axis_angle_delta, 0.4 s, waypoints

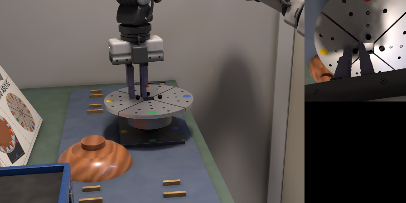R 684 -2 111, 0 1 -100, -96 -29 0, 15. Camera 589 959 446, 6 -94 -35, -100 -6 -3

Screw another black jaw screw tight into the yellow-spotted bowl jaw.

position: -0.1 0.1 -0.1; rotation: 0.00 0.00 1.00 55.3
